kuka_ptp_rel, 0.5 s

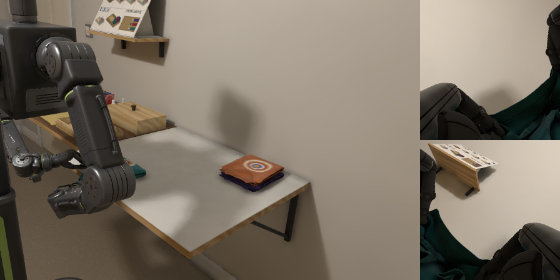R joints -4 43 -89 105 -107 -71 120, 220 -61 811, 74 34 -58, 53 24 81, 0, tips 12 44 101, 18 36 103, 5 48 110, -11 38 102, -23 40 92. L joints -3 44 -90 105 -106 -70 121, 226 67 812, 74 -34 -58, -52 25 -81, 0, tips 13 -40 103, 19 -46 107, 3 -40 104, -11 -38 102, -23 -40 91. Torso joints 782. Base. Camera -318 -1037 1385, 69 63 -35, 69 -72 7

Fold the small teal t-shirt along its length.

L: PTP_REL {A1 0.10, A2 -0.15, A3 0.04, A4 -0.25, A5 0.05, A6 0.06, A7 0.12}
L: SET_thumb({thumb_x -0.9, thumb_y 1.2, thumb_z 1.5})
